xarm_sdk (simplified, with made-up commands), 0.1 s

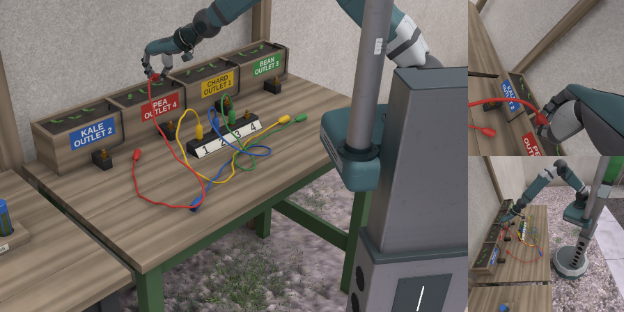R 434 594 1122, 20 17 -96, 44 86 25, 15, tips 13 31 124, 20 62 126, 3 61 125. Base. Camera -1053 593 1783, 84 -13 -53, -14 -99 1
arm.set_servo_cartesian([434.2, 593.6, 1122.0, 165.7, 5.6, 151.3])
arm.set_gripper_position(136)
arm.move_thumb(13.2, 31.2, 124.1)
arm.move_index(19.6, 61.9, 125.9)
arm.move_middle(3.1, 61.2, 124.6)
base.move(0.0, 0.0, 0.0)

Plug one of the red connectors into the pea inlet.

arm.set_servo_cartesian([453.6, 590.3, 1123.1, 163.0, -4.8, 141.6])
arm.set_gripper_position(2)
arm.move_thumb(19.6, 73.7, 102.1)
arm.move_index(19.1, 31.1, 110.9)
arm.move_middle(4.1, 50.2, 120.1)
base.move(0.1, 0.0, 0.0)
